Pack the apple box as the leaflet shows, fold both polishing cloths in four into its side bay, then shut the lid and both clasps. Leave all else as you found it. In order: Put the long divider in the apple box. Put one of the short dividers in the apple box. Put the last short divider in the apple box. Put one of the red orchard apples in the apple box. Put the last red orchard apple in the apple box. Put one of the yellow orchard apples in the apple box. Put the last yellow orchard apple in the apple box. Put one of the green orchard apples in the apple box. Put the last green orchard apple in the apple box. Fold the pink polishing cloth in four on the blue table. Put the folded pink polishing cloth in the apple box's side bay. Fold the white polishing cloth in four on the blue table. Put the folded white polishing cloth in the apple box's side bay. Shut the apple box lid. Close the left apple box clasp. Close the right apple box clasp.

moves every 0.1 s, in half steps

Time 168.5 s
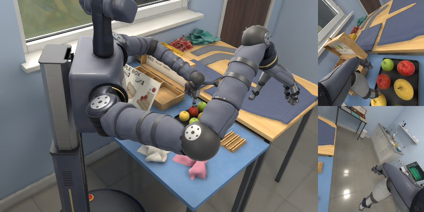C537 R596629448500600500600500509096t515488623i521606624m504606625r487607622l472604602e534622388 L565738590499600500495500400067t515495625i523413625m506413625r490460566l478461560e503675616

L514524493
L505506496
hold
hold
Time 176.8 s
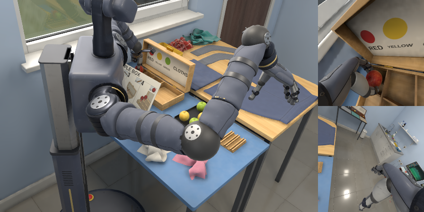C537 R596629448500600500600500509096t515488623i521606624m504606625r487607622l472604602e534622388 L487746682500600500494500400048t515486625i523423626m506424625r490457556l478458551e444635629

hold
hold
hold
hold
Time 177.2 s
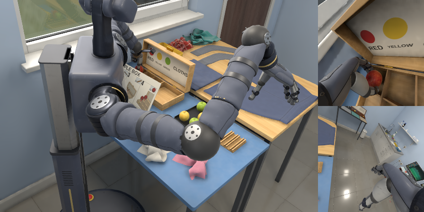C537 R596629448500600500600500509096t515488623i521606624m504606625r487607622l472604602e534622388 L487746682500600500494500400048t515486625i523423626m506424625r490457556l478458551e445635629

L500504500
L499508498
L499508498
L500508500
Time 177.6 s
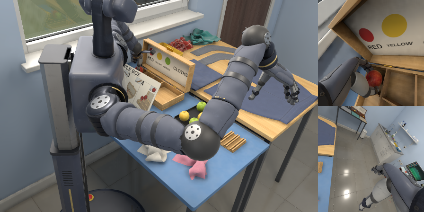C537 R596629448500600500600500509096t515488623i521606624m504606625r487607622l472604602e534622388 L487748682500600500494500400048t515486625i523423626m506424625r490457556l478458551e445636629

L500508500
L500508500
L498508501
L500508500
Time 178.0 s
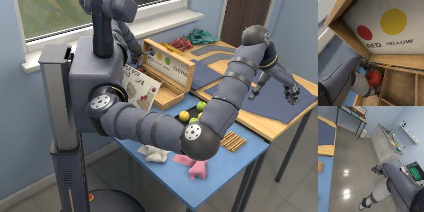C537 R596629448500600500600500509096t515488623i521606624m504606625r487607622l472604602e534622388 L487750682500600500494500400048t515486625i523423626m506424625r490457556l478458551e446637630

L500508500
L499508498
hold
L500498500
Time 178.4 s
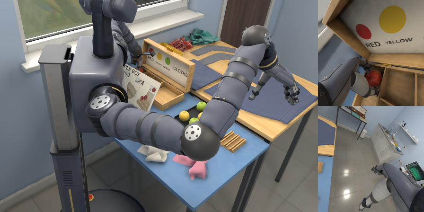C537 R596629448500600500600500509096t515488623i521606624m504606625r487607622l472604602e534622388 L487750682500600500494500400048t515486625i523423626m506424625r490457556l478458551e447638630

hold
hold
hold
hold
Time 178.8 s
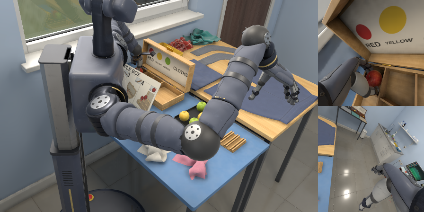C537 R596629448500600500600500509096t515488623i521606624m504606625r487607622l472604602e534622388 L487750682500600500494500400048t515486625i523423626m506424625r490457556l478458551e447638630

hold
Lt500492499i500504499m500503499
Lt500499500i500501500m500501500
L499500498t500501500i500499500m500499500
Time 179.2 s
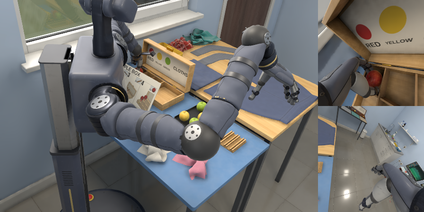C537 R596629448500600500600500509096t515488623i521606624m504606625r487607622l472604602e534622388 L487750682500600500494500400050t515488625i524422626m506423626r490457556l478458551e447638630

Lt500502500i500497500m500497500
Lt500503500i500496500m500496500
Lt500504500i500496500m500496500
Lt500502500m500496500
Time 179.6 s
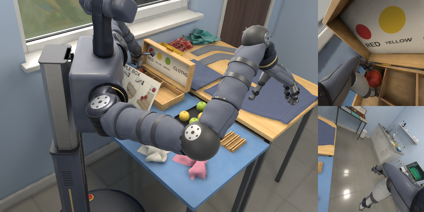C537 R596629448500600500600500509096t515488623i521606624m504606625r487607622l472604602e534622388 L487750682500600500494500400057t515491625i524418626m506420625r490457556l478458551e447638630

Lm500496500
Lm500496500
Lm500496500
hold
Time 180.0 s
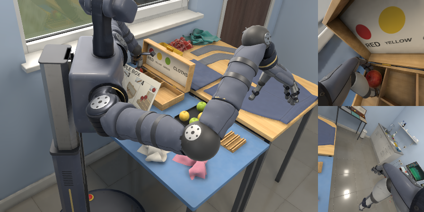C537 R596629448500600500600500509096t515488623i521606624m504606625r487607622l472604602e534622388 L487750682500600500494500400058t515491625i524417626m506419625r490457556l478458551e447638630

Lm499496501
hold
Lm499496501
hold
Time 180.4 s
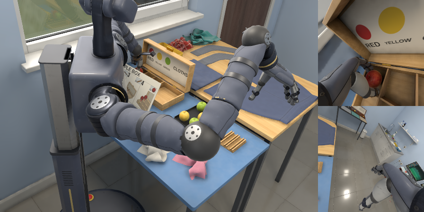C537 R596629448500600500600500509096t515488623i521606624m504606625r487607622l472604602e534622388 L487750682500600500494500400058t515491625i524417626m506419625r490457556l478458551e447638630

hold
L499492503m500496501
L499480503
L498474501m500497500
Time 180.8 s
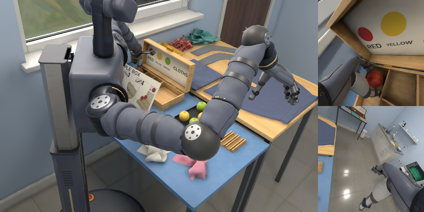C537 R596629448500600500600500509096t515488623i521606624m504606625r487607622l472604602e534622388 L487748682500600500494500400060t515491625i524417626m506415626r490457556l478458551e446636630

L499472498i500499500r500501501l500501501
L499468496t500499500m500501499r500501502
L501464496m500502500r500502506l501502505
L501458496i500501500m500502500r500501504l501501504
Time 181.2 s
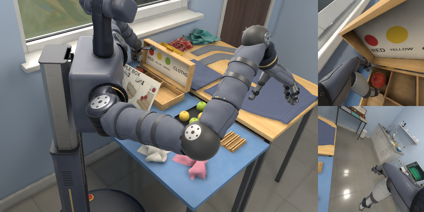C537 R596629448500600500600500509096t515488623i521606624m504606625r487607622l472604602e534622388 L487740681500600500494500400059t515490625i524417626m506416626r490459560l478460554e442632628

L501460496r501503504l501501506
L501474497t500499500r500502503
Lr500501503l500501503
hold
